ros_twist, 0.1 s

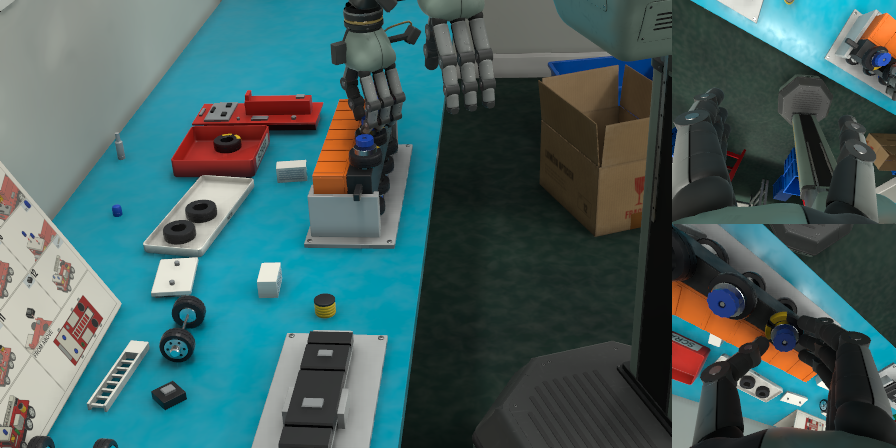R 460 -39 158, 1 0 -100, -32 95 0, 34, tips 0 -27 145, 23 24 147, 0 25 147, -23 24 147. L 421 243 318, 0 0 -100, 0 -100 0, 126, tips 0 76 145, 23 -74 147, 0 -74 147, -23 -74 147. Base. Camera 826 1428 808, -17 -86 -49, -97 24 -7

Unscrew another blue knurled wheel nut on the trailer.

right_twist: {linear: {x: -0.003, y: 0.001, z: 0.005}, angular: {x: 0.03, y: -0.03, z: -2.07}}
right_gripper: {position: 0.034}
right_thumb: {thumb_x: 0.000, thumb_y: 0.000, thumb_z: 0.000}
right_index: {index_x: 0.000, index_y: 0.000, index_z: 0.000}
right_middle: {middle_x: 0.000, middle_y: 0.000, middle_z: 0.000}
right_ring: {ring_x: 0.000, ring_y: 0.000, ring_z: 0.000}
left_twist: {linear: {x: 0.000, y: 0.000, z: 0.000}, angular: {x: 0.00, y: 0.00, z: 0.00}}
left_gripper: {position: 0.126}
left_thumb: {thumb_x: 0.000, thumb_y: 0.000, thumb_z: 0.000}
left_index: {index_x: 0.000, index_y: 0.000, index_z: 0.000}
left_middle: {middle_x: 0.000, middle_y: 0.000, middle_z: 0.000}
left_ring: {ring_x: 0.000, ring_y: 0.000, ring_z: 0.000}
cmd_vel: {linear: {x: 0.000, y: 0.000}, angular: {z: 0.00}}
